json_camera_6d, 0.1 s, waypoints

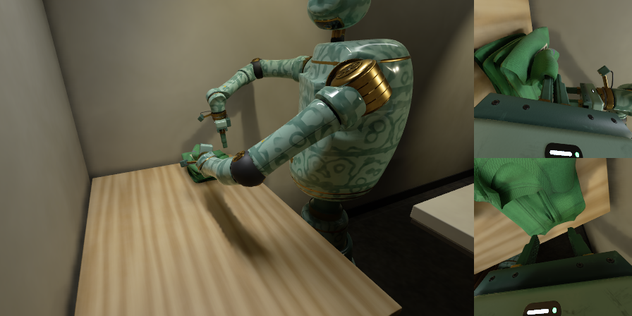R -60 -73 1197, 15 89 44, -15 -42 90, 57. L -148 -18 1094, -23 -20 95, 13 -98 -18, 4. Base. Camera 560, 0 -92 -40
{"right": {"position": [-0.060, -0.073, 1.197], "rotation": [-0.977, 0.201, -0.072, -0.152, -0.419, 0.895], "gripper": 0.057}, "left": {"position": [-0.148, -0.018, 1.094], "rotation": [-0.965, -0.080, -0.250, 0.126, -0.976, -0.175], "gripper": 0.004}, "base": [0.000, 0.000, 0.000]}

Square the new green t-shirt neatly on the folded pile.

{"right": {"position": [-0.069, -0.093, 1.193], "rotation": [-0.987, 0.111, 0.116, 0.056, -0.438, 0.897], "gripper": 0.057}, "left": {"position": [-0.147, -0.018, 1.095], "rotation": [-0.965, -0.079, -0.250, 0.125, -0.977, -0.175], "gripper": 0.004}, "base": [0.000, 0.000, 0.000]}
